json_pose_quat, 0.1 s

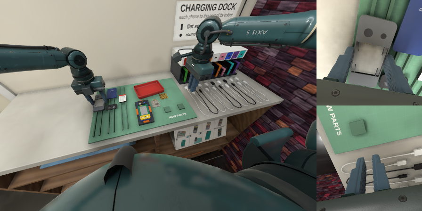R 425 -259 108, 1 0 -100, 100 1 1, 12. L 534 165 28, 0 -1 -100, 1 -100 1, 49. Base. Head -15 47. Camera 106 -21 394, 65 -18 -74, -26 -97 0
{"right": {"position": [0.425, -0.259, 0.108], "rotation": [0.003, 0.704, 0.710, 0.003], "gripper": 0.012}, "left": {"position": [0.534, 0.165, 0.028], "rotation": [0.003, 1.000, 0.004, 0.001], "gripper": 0.049}, "base": [0.000, 0.000, 0.000], "head": [-0.263, 0.828]}

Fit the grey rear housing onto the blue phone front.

{"left": {"position": [0.532, 0.162, 0.042], "gripper": 0.039}}
